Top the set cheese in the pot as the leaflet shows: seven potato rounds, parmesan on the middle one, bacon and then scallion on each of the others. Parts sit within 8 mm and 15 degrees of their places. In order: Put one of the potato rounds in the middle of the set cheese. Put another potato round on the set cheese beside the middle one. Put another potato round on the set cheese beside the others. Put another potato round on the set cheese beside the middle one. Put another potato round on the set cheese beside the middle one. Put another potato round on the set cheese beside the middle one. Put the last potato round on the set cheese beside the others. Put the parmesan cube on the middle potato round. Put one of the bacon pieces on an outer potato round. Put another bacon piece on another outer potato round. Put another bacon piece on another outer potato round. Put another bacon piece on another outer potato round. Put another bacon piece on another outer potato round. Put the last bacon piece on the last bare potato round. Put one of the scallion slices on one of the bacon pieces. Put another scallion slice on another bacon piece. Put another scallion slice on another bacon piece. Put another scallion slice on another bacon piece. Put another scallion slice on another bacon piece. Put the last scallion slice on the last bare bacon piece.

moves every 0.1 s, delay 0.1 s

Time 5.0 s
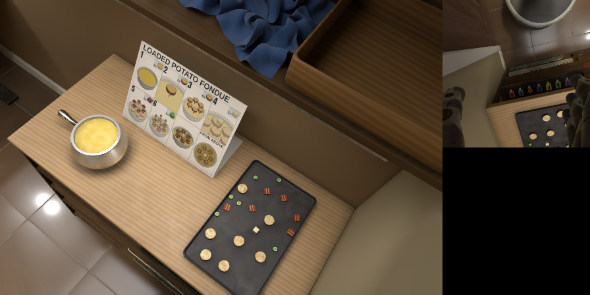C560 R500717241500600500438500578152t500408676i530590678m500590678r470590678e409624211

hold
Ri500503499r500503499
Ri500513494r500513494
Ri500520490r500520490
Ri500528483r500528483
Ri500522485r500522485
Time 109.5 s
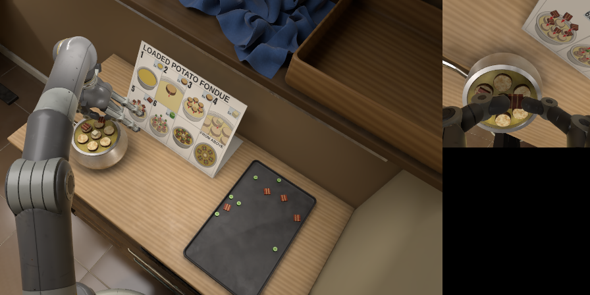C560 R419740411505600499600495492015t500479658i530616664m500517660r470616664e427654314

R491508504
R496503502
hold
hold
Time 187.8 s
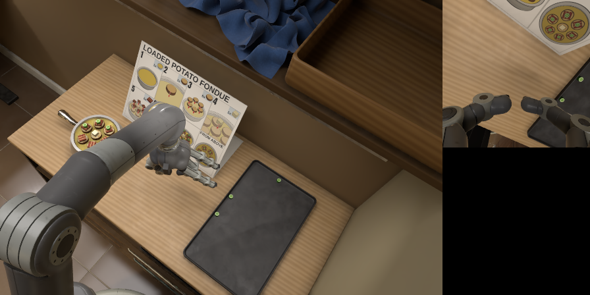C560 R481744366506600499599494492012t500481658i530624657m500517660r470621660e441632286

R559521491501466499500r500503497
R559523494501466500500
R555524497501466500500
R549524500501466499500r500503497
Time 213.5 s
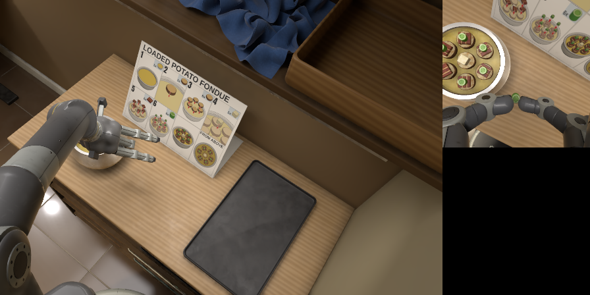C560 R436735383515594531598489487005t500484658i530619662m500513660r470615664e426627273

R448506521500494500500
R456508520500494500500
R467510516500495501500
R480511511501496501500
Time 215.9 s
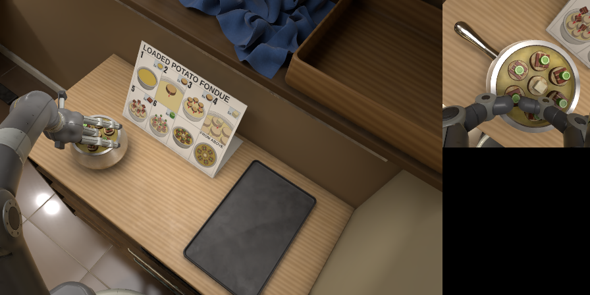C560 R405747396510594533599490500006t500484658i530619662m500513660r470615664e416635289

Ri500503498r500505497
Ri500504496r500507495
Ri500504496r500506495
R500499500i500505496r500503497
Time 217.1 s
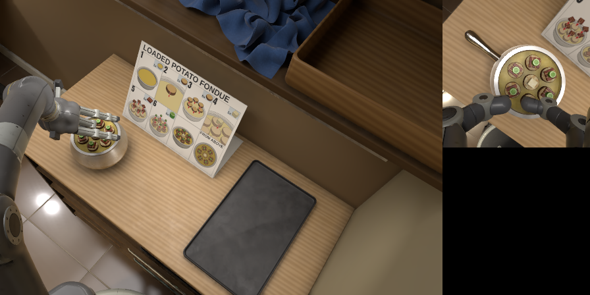C560 R405733396508595529600492500013t500481657i530619662m500517660r470625657e419632285

R504463497492500504500i500504496
R504473497492500504500
R505485496494500503500
R504494496496500502500
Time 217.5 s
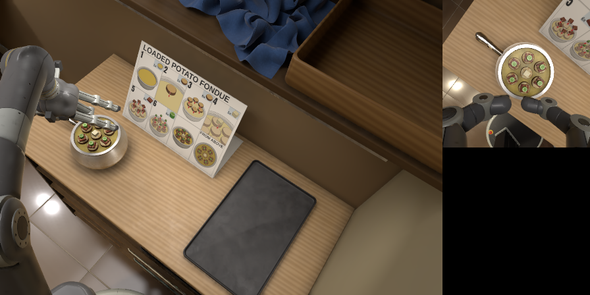C560 R406717394502598519600498500013t500481657i530624657m500517660r470625657e422632285

hold
hold
hold
R500500500
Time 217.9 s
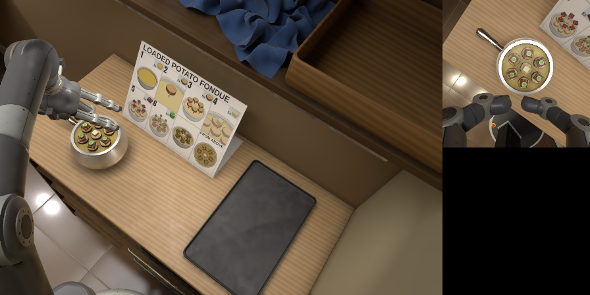C560 R407715393500599515600500500013t500481657i530625657m500517660r470625657e422632286

Rt500496500m500504499
Rt500489501m500511500
Rm500510500
Rt500493500
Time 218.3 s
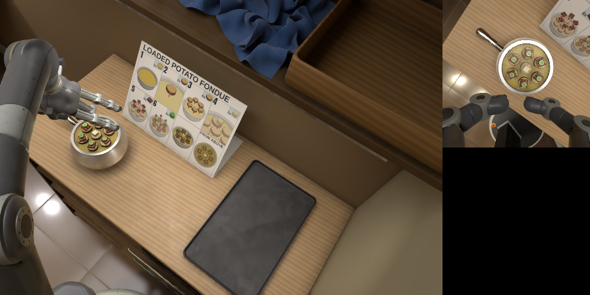C560 R407715393500599515600500500024t500475658i530625657m500523660r470625657e422633286

hold
hold
hold
hold
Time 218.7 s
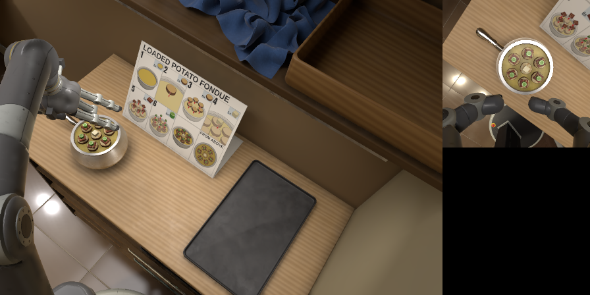C560 R407715393500599515600500500033t500471658i530625657m500527660r470625657e422633286

hold
hold
hold
hold
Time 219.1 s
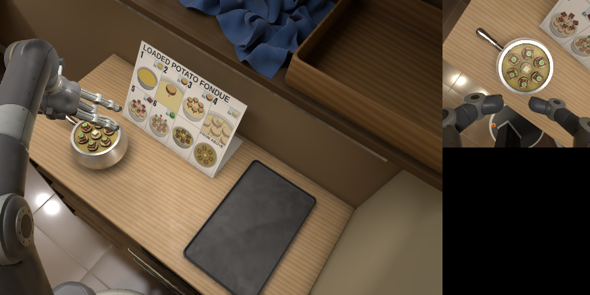C560 R407715393500599515600500500034t500471658i530625657m500527660r470625657e422633286

done
